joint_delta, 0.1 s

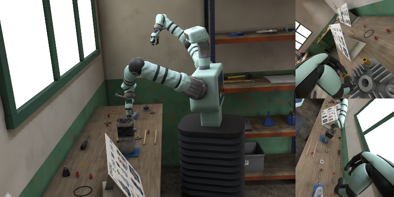R joints 112 84 -71 51 -105 140 64, 441 -439 551, 8 -3 -100, 34 94 0, 12, tips 14 22 91, 14 57 92, 6 36 63. L joints 116 49 -119 105 -109 117 -46, 411 236 228, -3 5 -100, 35 -93 -6, 1, tips 15 -28 90, 16 -47 92, 6 -37 54. Torso joints 329. Base. Camera -304 1953 886, 31 -91 -28, -95 -31 -7

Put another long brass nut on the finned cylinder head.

R500500499499500500499501t500499500m500500499 L494497502500499496506499t500497499i501504498m500500500 B500500500
